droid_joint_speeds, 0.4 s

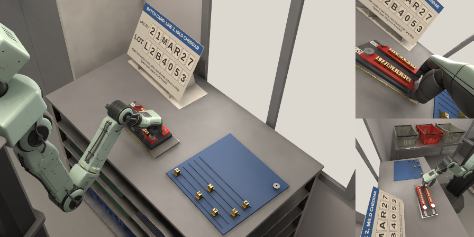R joints 16 2 127 -6 -93 7, 528 -130 856, 0 0 -100, 90 -43 0, 16, tips 20 32 149, 21 81 151, 8 54 87, -13 48 79. Torso joints 587. Camera -517 -743 2249, 62 28 -73, 42 -91 0

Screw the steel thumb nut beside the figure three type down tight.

[0.18, -0.04, 0.05, 0.11, 0.00, -0.14, 0.87, 0.000, 0.000, 0.000, -0.001, -0.002, -0.002, 0.001, -0.003, 0.005, 0.000, 0.000, 0.000, 0.000]
